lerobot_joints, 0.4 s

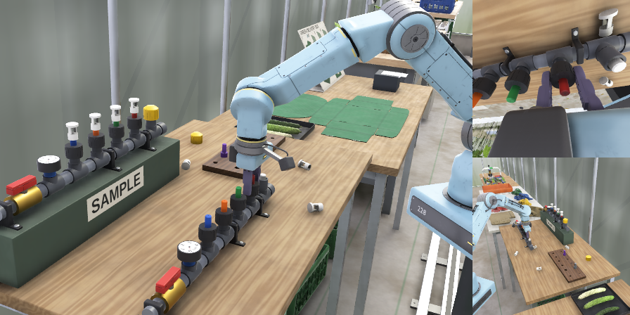R joints -4 47 -18 80 -2 65 12, 660 -63 85, 0 0 -100, -73 -69 0, 31. Torso joints 513. Base. Camera 1078 882 571, -35 -86 -37, -93 36 5
{"j1.pos": -4.3, "j2.pos": 47.4, "j3.pos": -18.0, "j4.pos": 80.0, "j5.pos": -1.5, "j6.pos": 64.7, "j7.pos": 11.6, "grip.pos": 44, "t1.pos": 512.8, "forward.pos": 0.0, "left.pos": 0.0, "turn_left.pos": 0.0}

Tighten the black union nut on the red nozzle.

{"j1.pos": -10.4, "j2.pos": 50.5, "j3.pos": -31.6, "j4.pos": 78.9, "j5.pos": 9.6, "j6.pos": 68.6, "j7.pos": 51.9, "grip.pos": 33, "t1.pos": 512.8, "forward.pos": -0.1, "left.pos": 0.0, "turn_left.pos": 0.0}
